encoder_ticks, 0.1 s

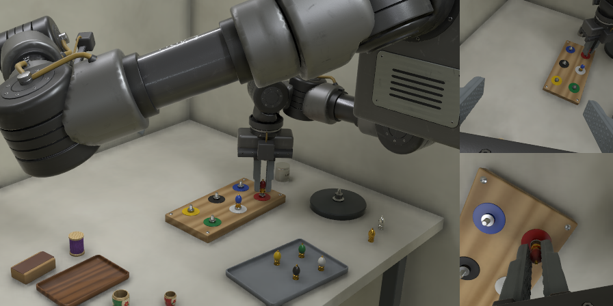R joints 22 -7 2 74 -51 -99 -81, 520 -149 47, 0 0 -100, -75 -67 0, 12. L joints 57 49 -60 94 -50 8 -133, 589 198 278, 28 -74 -61, -96 -26 -11, 110. Torso joints 881. Base. Camera -351 988 771, 59 -69 -42, -75 -66 3
2297,1967,2069,2891,1473,916,1131,12,2693,2601,1360,3116,1475,2139,539,110,881,0,0,2048

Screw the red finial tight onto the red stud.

2277,1973,2031,2921,1623,924,1346,8,2693,2600,1360,3115,1475,2139,539,110,880,0,0,2048
